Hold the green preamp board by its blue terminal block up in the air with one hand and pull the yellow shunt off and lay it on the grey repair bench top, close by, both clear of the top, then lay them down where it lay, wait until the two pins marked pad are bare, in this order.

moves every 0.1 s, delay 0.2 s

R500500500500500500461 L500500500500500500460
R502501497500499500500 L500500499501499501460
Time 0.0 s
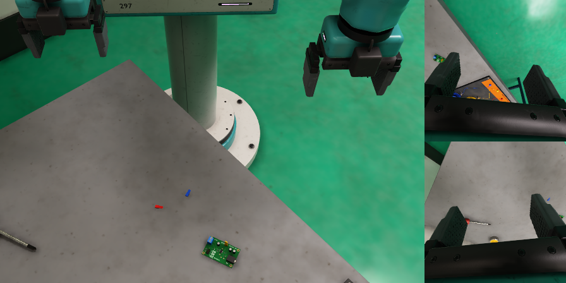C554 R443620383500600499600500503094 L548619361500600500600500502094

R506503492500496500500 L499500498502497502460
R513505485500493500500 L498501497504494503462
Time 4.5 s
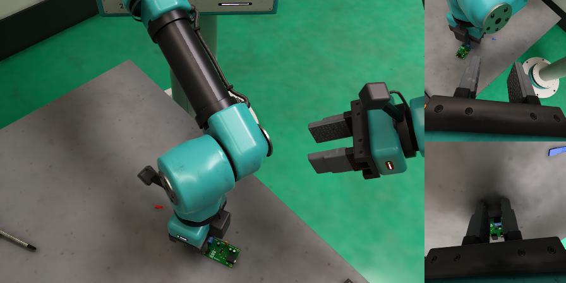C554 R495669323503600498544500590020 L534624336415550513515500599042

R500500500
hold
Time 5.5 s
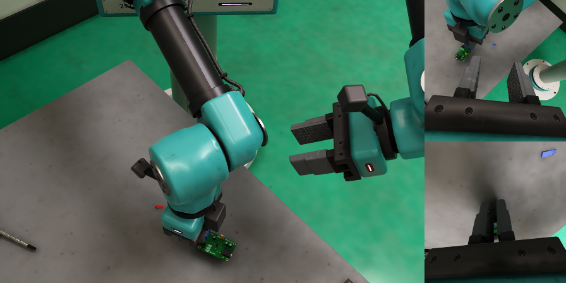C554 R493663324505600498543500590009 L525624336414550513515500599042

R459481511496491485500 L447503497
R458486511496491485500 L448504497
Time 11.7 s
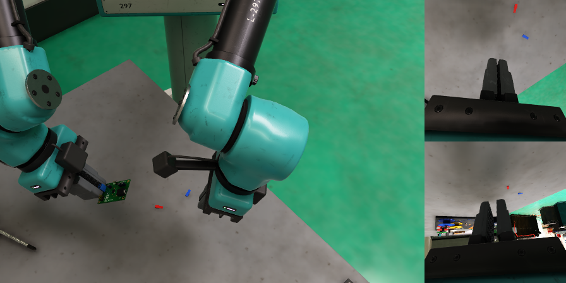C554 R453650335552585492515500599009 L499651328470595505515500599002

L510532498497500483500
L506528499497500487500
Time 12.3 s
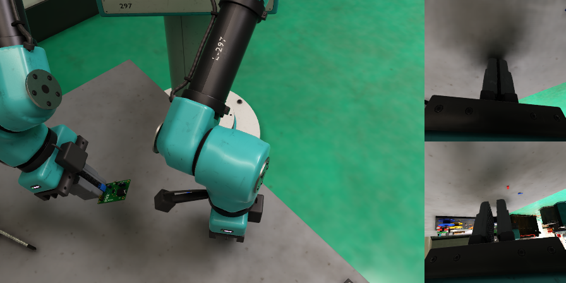C554 R453650334552585492515500599009 L505669326499600500516501599002

L500503500
L500502500
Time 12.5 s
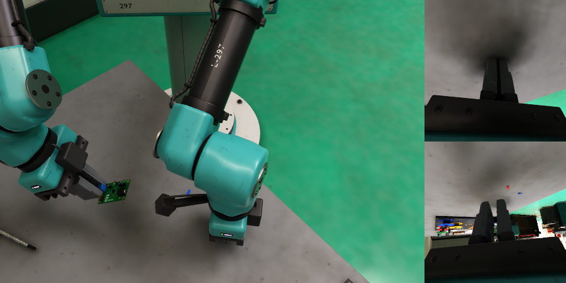C554 R453650335552585492515500599009 L505672326500600500515500599002

hold
L500501500500500500516
hold
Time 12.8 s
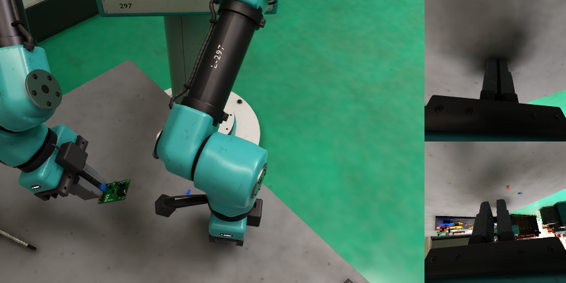C554 R453650335552585492515500599009 L505672326500600500515500599002

hold
hold
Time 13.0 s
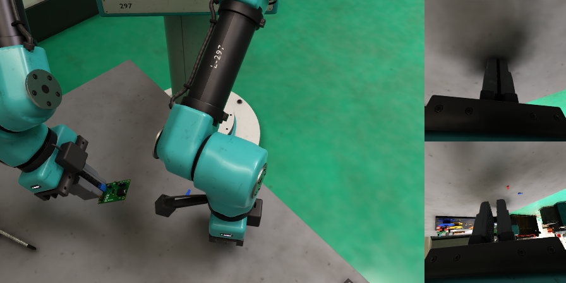C554 R453650335552585492515500599009 L505672326500600500515500599006

hold
L501496500
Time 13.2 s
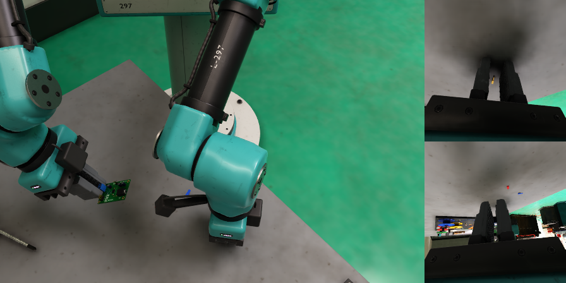C554 R453650335552585492515500599009 L505672326500600500515500599018

R501500500 L504490500
R504500499500501501500 L513482501
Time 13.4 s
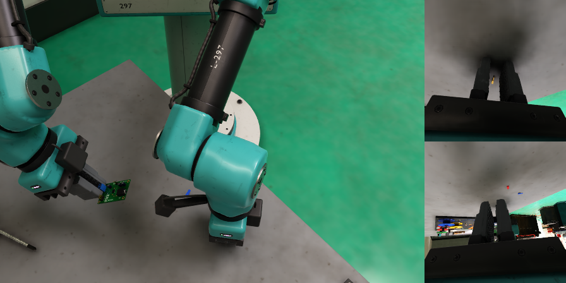C554 R453650334552585492515500599009 L505672326500600500515500599018

R509500497501502503500 L522477501500500500532
R516500495502503506500 L533473501
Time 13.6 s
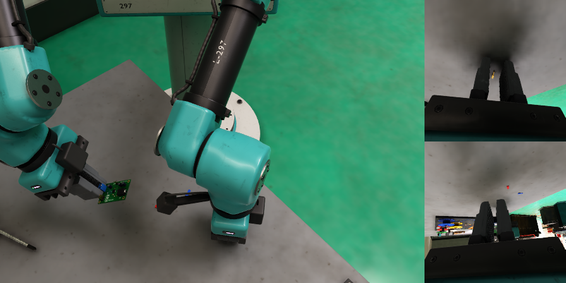C554 R454650334552585492515500599009 L507669326500600500515500599018

R523501494502504508500 L540474501
R531502492503506510500 L545476501
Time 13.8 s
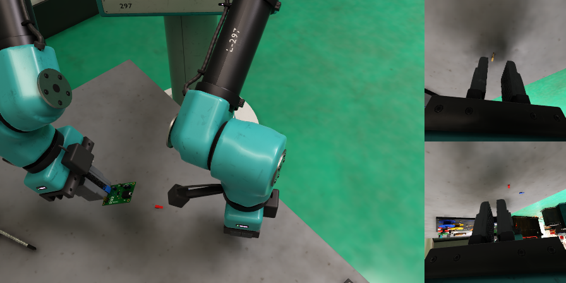C554 R456650334550586492517499599009 L512663326500600499515501599028

R537503490504508513500 L546477502
R542504488504509515500 L547478502
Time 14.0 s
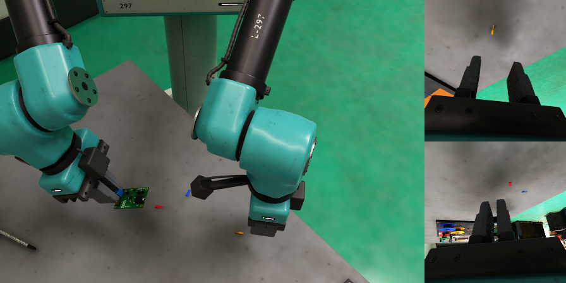C554 R462650332544590492520499598009 L522658327500600499515501599046

R544506488504509515500 L547480502
R545511488504509515500 L542484501
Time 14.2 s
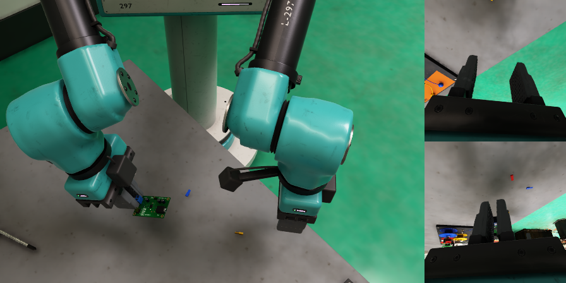C554 R470650330534594493527498596009 L532653327500600499515501599050

R543515488504509515500 L536486501
R536522490504508514500 L526490501
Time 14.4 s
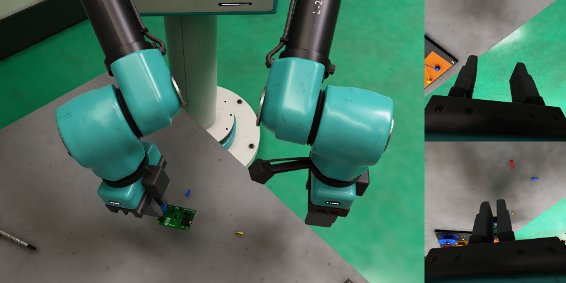C554 R480652327523597494534498594009 L542649328500600499515501599050

R528527493503506511500 L517493500
R517529496502503506500 L508497500
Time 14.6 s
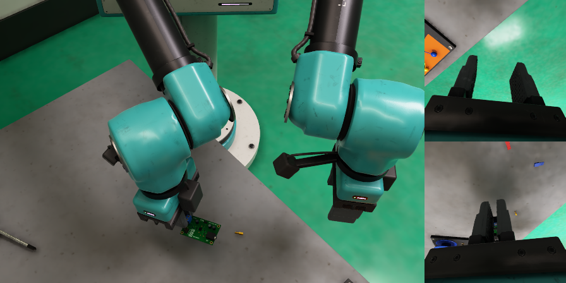C554 R489655325511599496540499592009 L549646328500600500515501599050

R508527498
R501519499
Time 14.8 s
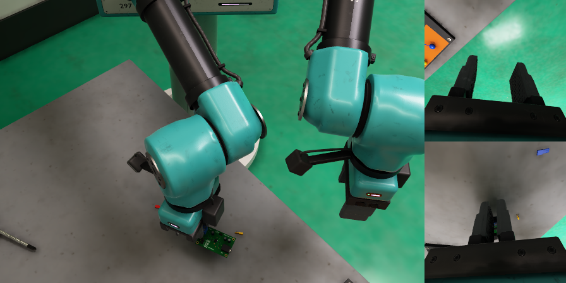C554 R494662324504600498544500590009 L552645328500600499515501599050

R501513500
hold
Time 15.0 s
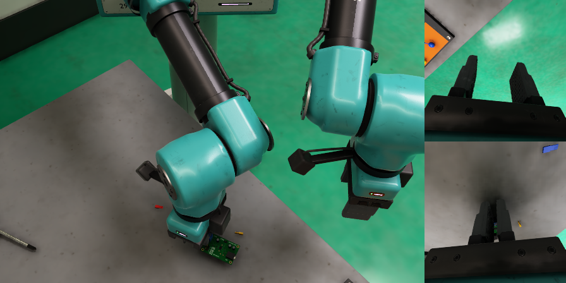C554 R495667323503600499544500590009 L552645328500600500515500599050

R500502500
hold
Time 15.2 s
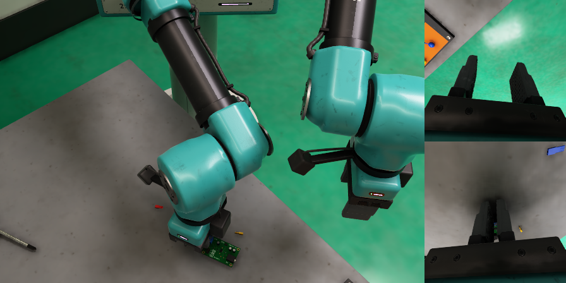C554 R495669323503600499544500590009 L552645328500600500515500599050

hold
R500500500500500500510
R500500500500500500509
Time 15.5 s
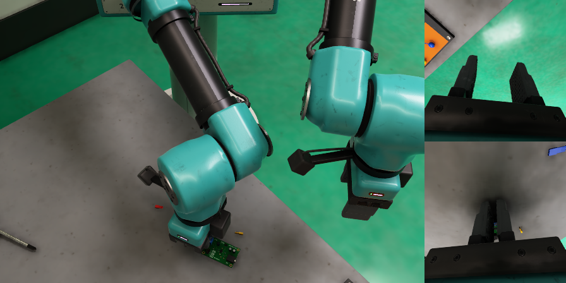C554 R495669323503600499544500590009 L552645328500600500515500599050

hold
hold
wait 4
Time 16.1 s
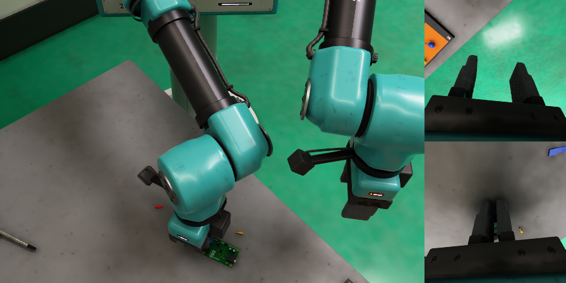C554 R495669323503600499544500590011 L552645328500600500515500599050

R500499500
R498495501
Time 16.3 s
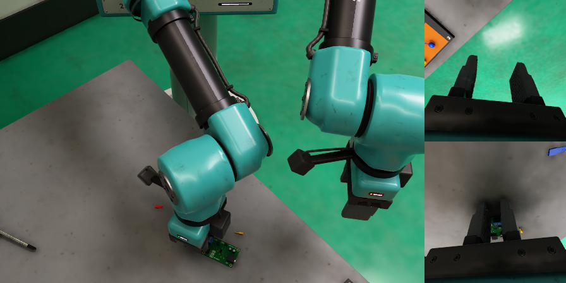C554 R495669323503600499544500590018 L552645328500600500515500599050

R495489502
R490479504
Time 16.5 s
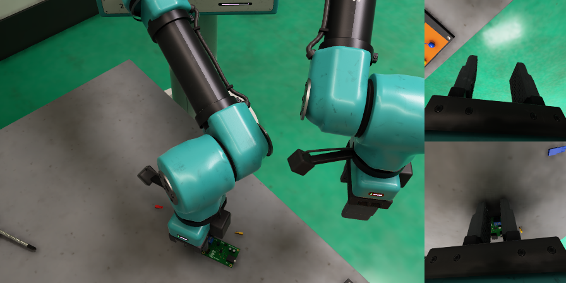C554 R495669323503600499544500590018 L552645328500600500515500599050

R486471506500500500532
R480463507
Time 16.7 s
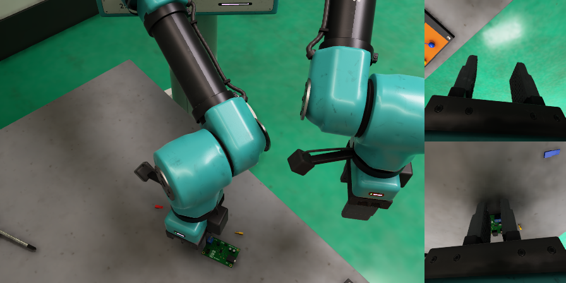C554 R494666324503600498544500590018 L552645328500600500515500599050

R476460508
R476463508
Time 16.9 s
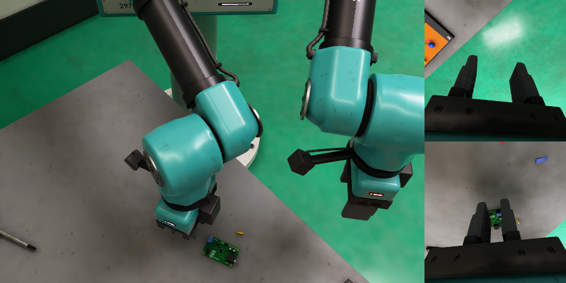C554 R490659325503600498544500590022 L552645328500600500515500599050

R479470507
R484479505
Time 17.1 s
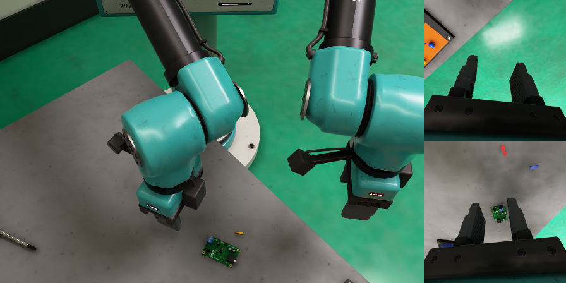C554 R485650327503600498544500590040 L552645328500600500515500599050

R490487503
R495495502
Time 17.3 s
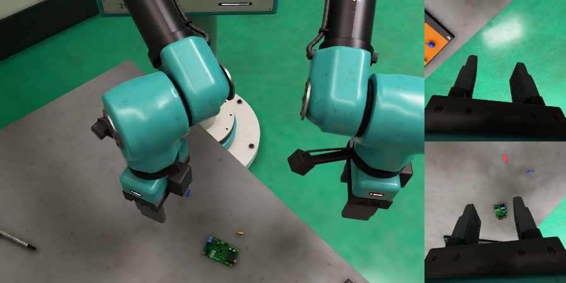C554 R480644328503600498544500590050 L552645328500600500515500599050

hold
R500500500
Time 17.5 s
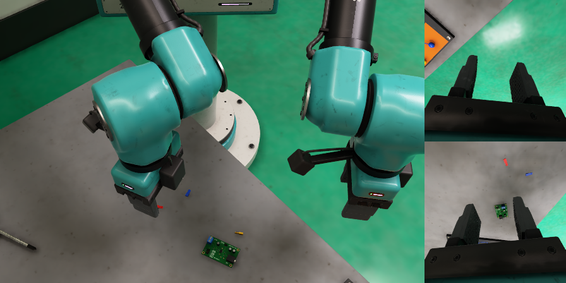C554 R479642329503600498544500590050 L552645328500600500515500599050

hold
hold
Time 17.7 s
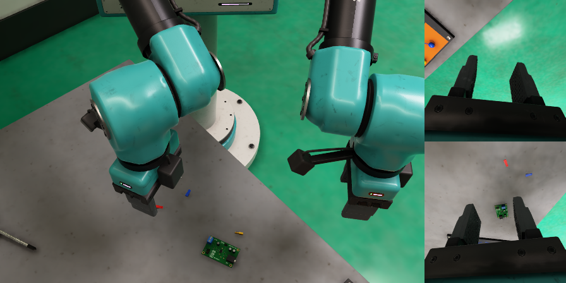C554 R478642329503600498544500590050 L552645328500600500515500599050

hold
hold
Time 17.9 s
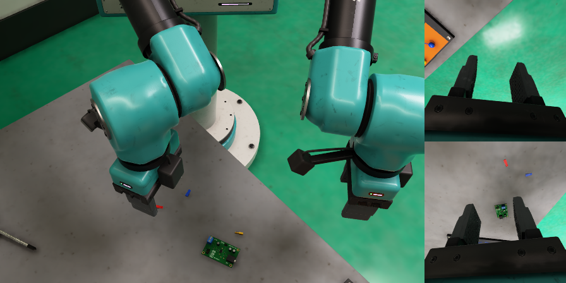C554 R479642329503600498544500590050 L552645328500600500515500599050

hold
hold
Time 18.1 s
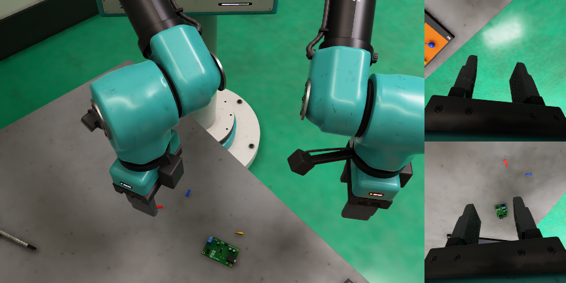C554 R479642329503600498544500590050 L552645328500600500515500599050

hold
hold
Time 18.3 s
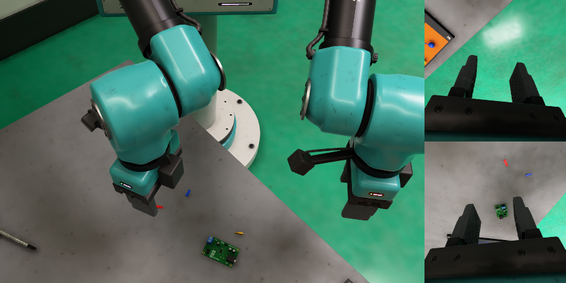C554 R479642329503600498544500590050 L552645328500600500515500599050

hold
hold
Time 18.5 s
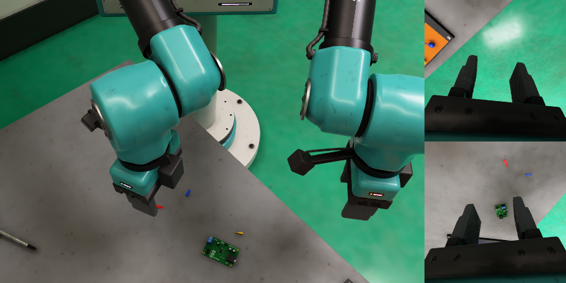C554 R479642329503600498544500590050 L552645328500600500515500599050

hold
hold
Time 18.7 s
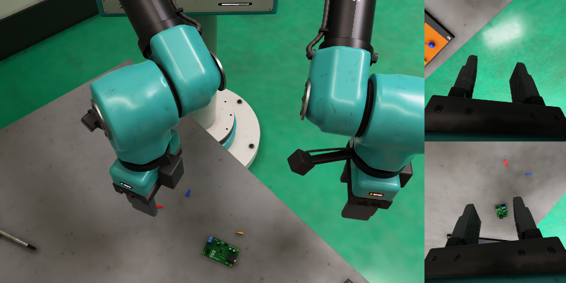C554 R479642329503600498544500590050 L552645328500600500515500599050

hold
hold
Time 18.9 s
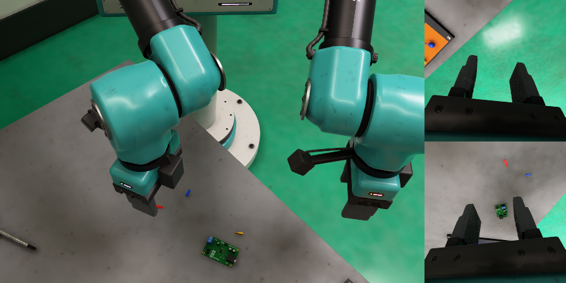C554 R479642329503600498544500590050 L552645328500600500515500599050

done
